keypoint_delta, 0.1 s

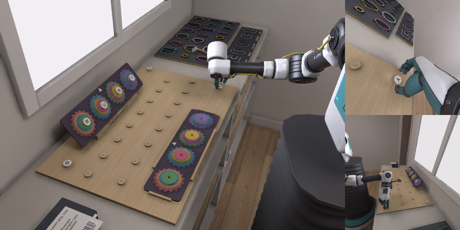R 228 713 1171, 2 100 2, 54 -2 84, 42, tips 15 18 124, 24 75 125, 6 75 125, -10 40 66, -21 39 59. Base. Camera 756, 1 61 79, 100 -2 0

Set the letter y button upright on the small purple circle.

R499515500504499505496500494t500505499i500498500m500497499r500500500l500500500 B500500500
